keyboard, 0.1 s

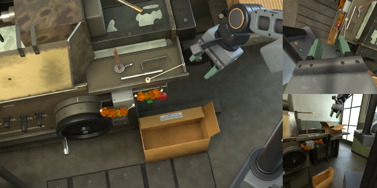R 102 1114 556, -49 85 -19, -61 -17 78, 50. Camera 2188, -5 92 39, 100 6 0

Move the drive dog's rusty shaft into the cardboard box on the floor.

> a12 f1 w3 k1 e2 j3
